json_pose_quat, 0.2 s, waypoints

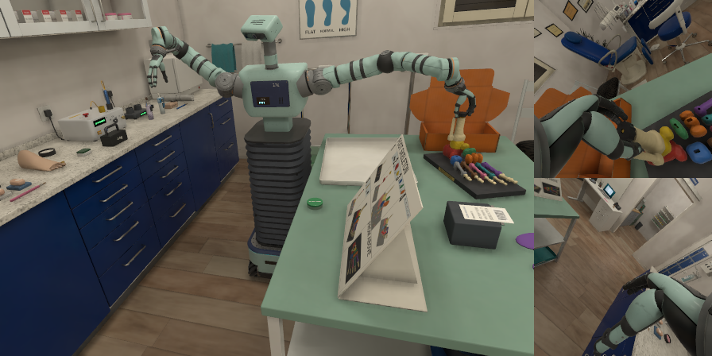R 392 -400 396, 0 0 -100, 100 0 0, 81, tips 13 -10 103, 18 89 104, 3 90 105. L 254 810 215, 1 0 -100, 54 -84 0, 41, tips 12 -13 105, 18 -66 105, 3 -66 105. Base. Camera 1639 436 600, -86 -27 -44, -27 96 -8
{"right": {"position": [0.392, -0.400, 0.396], "rotation": [0.001, -0.707, -0.707, -0.001], "gripper": 0.081, "thumb": [0.013, -0.010, 0.103], "index": [0.018, 0.089, 0.104], "middle": [0.003, 0.090, 0.105]}, "left": {"position": [0.254, 0.810, 0.215], "rotation": [0.001, -0.960, -0.282, -0.004], "gripper": 0.041, "thumb": [0.012, -0.013, 0.105], "index": [0.018, -0.066, 0.105], "middle": [0.003, -0.066, 0.105]}, "base": [0.000, 0.000, 0.000]}

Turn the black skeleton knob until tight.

{"right": {"position": [0.392, -0.401, 0.396], "rotation": [0.001, -0.707, -0.707, 0.000]}, "left": {"position": [0.252, 0.810, 0.215], "gripper": 0.029, "thumb": [0.013, -0.020, 0.105], "index": [0.018, -0.060, 0.105], "middle": [0.003, -0.059, 0.105]}, "base": [0.000, 0.000, -0.001]}
